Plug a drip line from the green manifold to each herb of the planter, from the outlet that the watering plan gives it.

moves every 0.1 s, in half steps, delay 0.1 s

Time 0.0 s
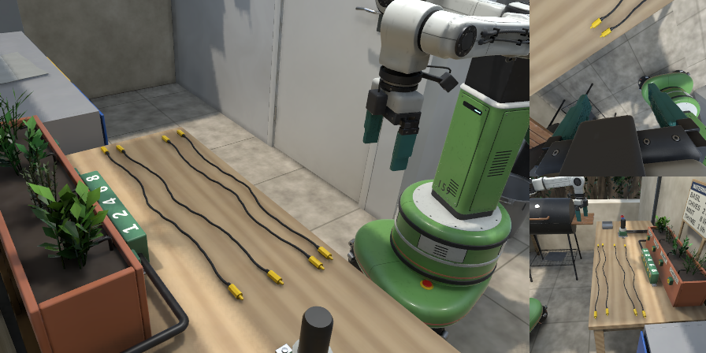C532 R561602433500600500472500596094e632552475

hold
B502500501
B506499505
B512497510
B518496515
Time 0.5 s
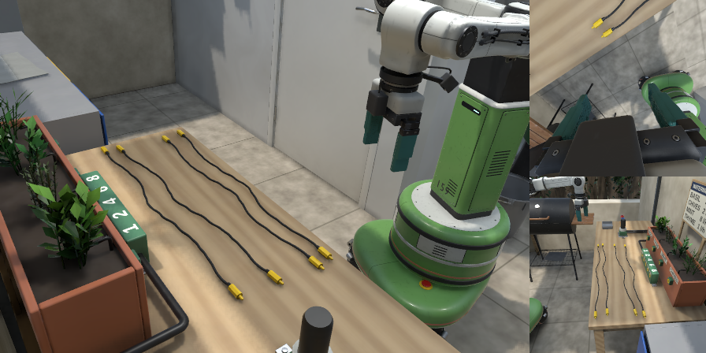C532 R561602431500600500471500596094e631552475

B524495520
R500500500 B529494524
B533494527
B537493530
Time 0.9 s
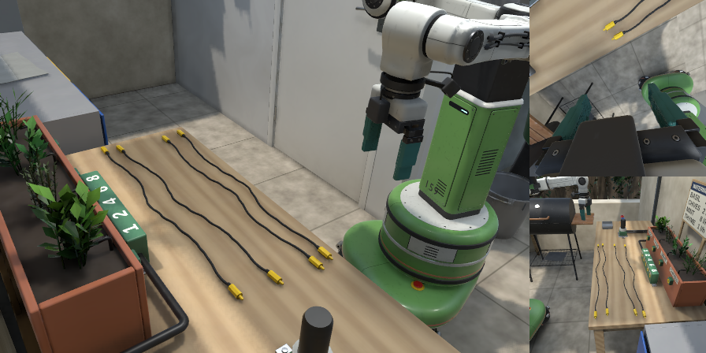C532 R560602424500600500465500594094e627552472

B540493532
B542492534
B542492535
B542492534
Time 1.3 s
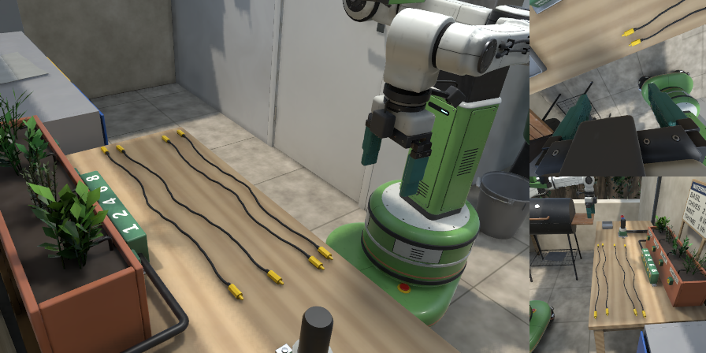C532 R558602411500600500456500590094e621552466

B541493533
B539493532
B536493530
B533494527
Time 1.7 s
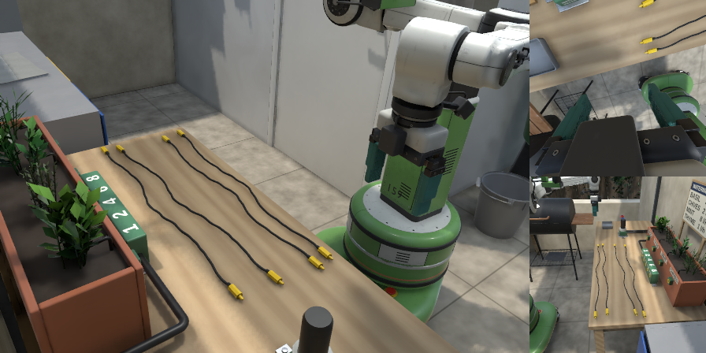C532 R559602398500600500447500585094e615552459

B528495523
B523496519
B517496514
B511497509
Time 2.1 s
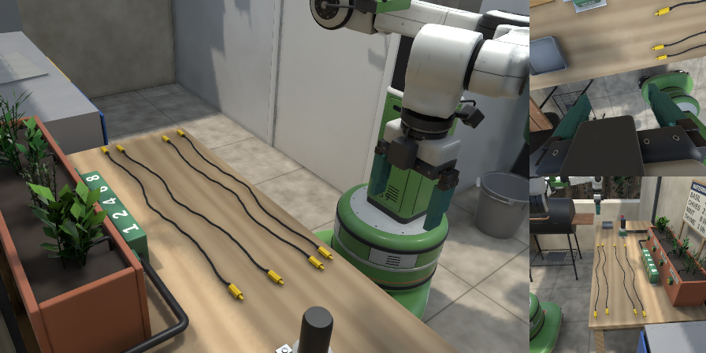C532 R559602390500600500442500581094e612552454

B505499504
hold
hold
hold
hold
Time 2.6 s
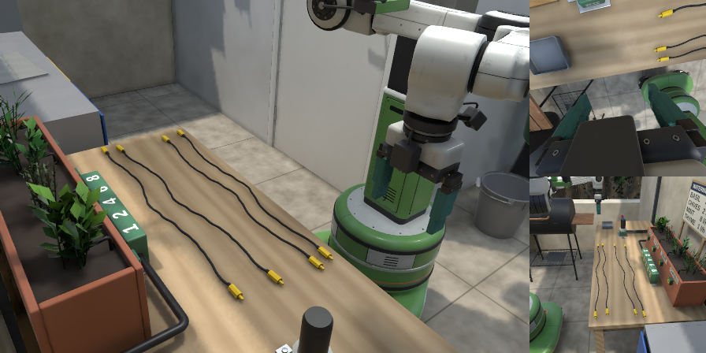C532 R560602388500600500441500581094e611552452

R486502513500504500460
R467506527500510500460
R444510546500518500460
R425514560500522500500e492508492
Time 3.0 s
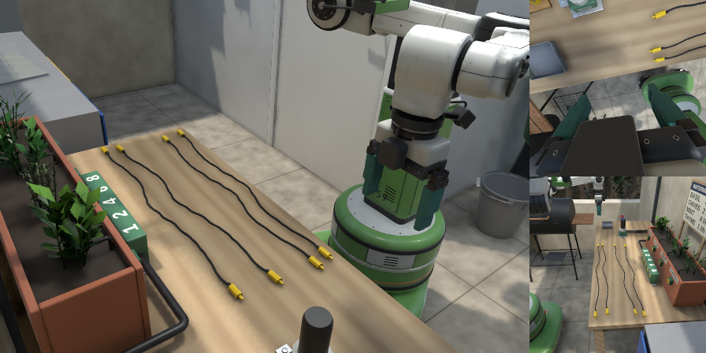C532 R555603392500600500445500583094e611553452

R412518571500526500500e488508488
R406518575502528501460e476516479
R402518578502530501460e471518475
R402520578500530500461e463516469
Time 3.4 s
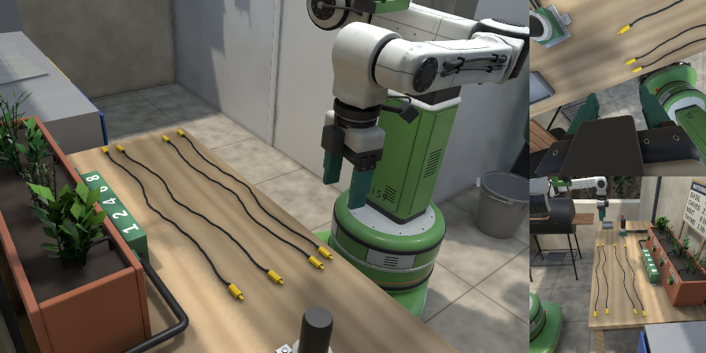C532 R536607407500600500462500593062e608555450

R404518579500530500500e452514465
R404518579502528501500e443514461
R404518579502528501500e437520458
R402520578502530501500e423534457
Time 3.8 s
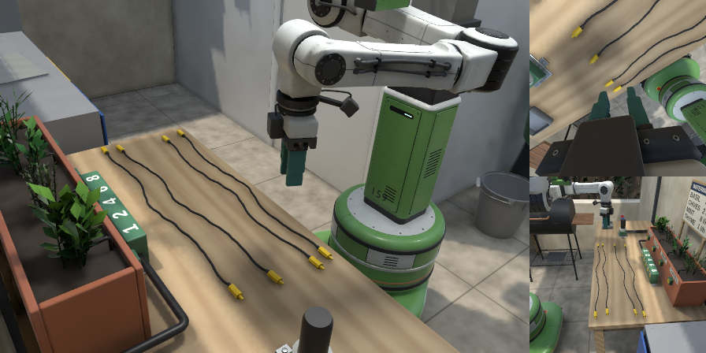C532 R516611424501600500483500599027e598558442

R402518578500530500500e416542458
R402518578499530502500e404518460
R405520577500530500500e401502461
R405518577502528501500e390504467
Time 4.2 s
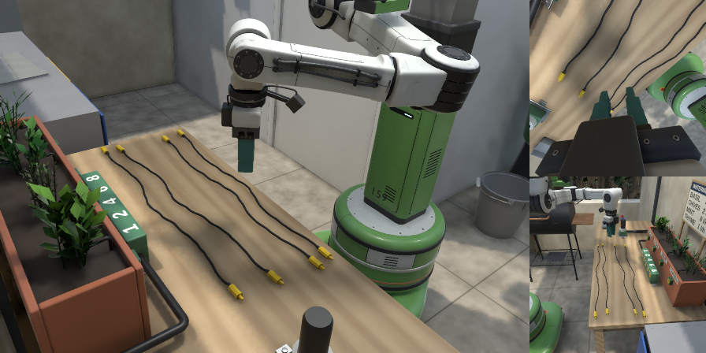C532 R495615441500600500505500600028e580564434

R404518579502528501500e383512475
R402518578499530502500e380514482
R402518578499530502500e374510490
R404520579500528500500e373510499
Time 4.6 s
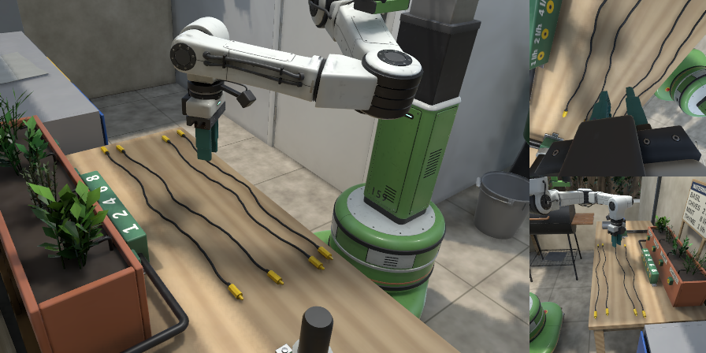C532 R475619457500600500526500596028e555566428

R404518579500528500500e373508508
R404518579502530501500
R405518577502530501500
R403518576499530502500
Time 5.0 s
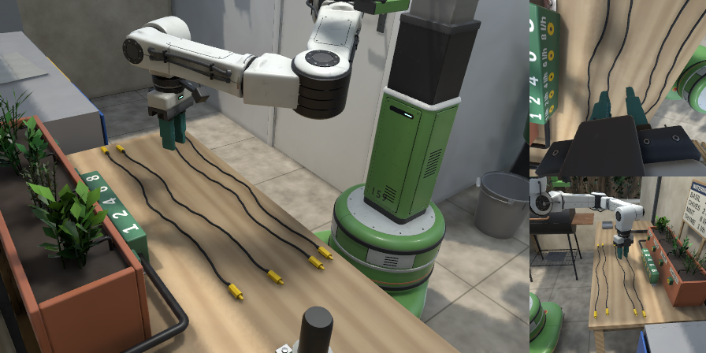C532 R455623474501600500546499589028e527568430

R402518578499528502500e384506544
R404518579499528502500e387500552
R405520577500530500500e393500559
R405520577502530501500e399502566
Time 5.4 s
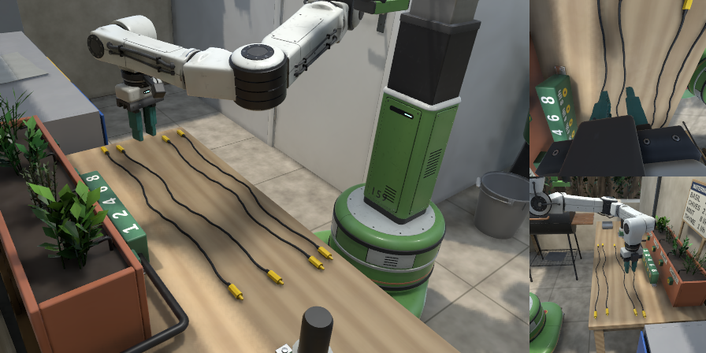C532 R434627491501600500564500577028e502569439

R402520578501526503500
R405520577499522502500
R409526572499514502500
R419530564
